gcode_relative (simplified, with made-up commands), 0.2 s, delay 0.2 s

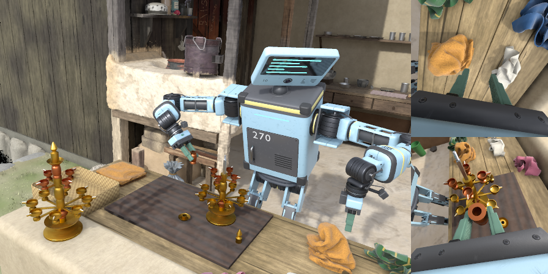R 403 -247 294, -2 73 -69, 100 2 0, 30. L 435 437 237, -1 0 -100, 99 14 -1, 43. Base. Camera 1558 531 900, -80 -50 -34, -54 84 5

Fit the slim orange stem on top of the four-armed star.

T1 G91 G1 X-9.4 Y35.5 Z28.6 A0.0 B0.1 C1.2 S0.0
